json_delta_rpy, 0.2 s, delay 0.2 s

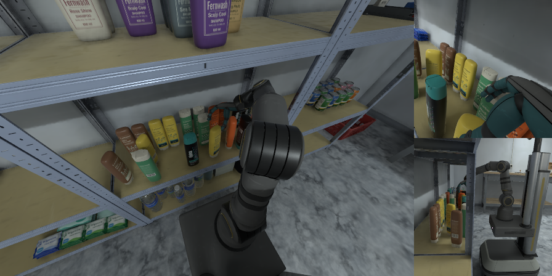R 407 -70 236, -16 49 -86, 92 38 4, 67, tips 12 -1 105, 17 78 106, 4 79 105. Base. Camera 12 129 640, 61 -24 -75, -37 -93 0

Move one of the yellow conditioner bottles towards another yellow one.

{"arm": {"position": {"x": -0.2, "y": 1.2, "z": -19.5}, "rotation": {"roll": 0.0, "pitch": 0.0, "yaw": -0.5}, "grip": 0.51, "thumb": {"thumb_x": 0.0, "thumb_y": 4.2, "thumb_z": 0.0}, "index": {"index_x": 0.0, "index_y": -6.1, "index_z": 0.0}, "middle": {"middle_x": 0.0, "middle_y": -6.6, "middle_z": 0.0}}}
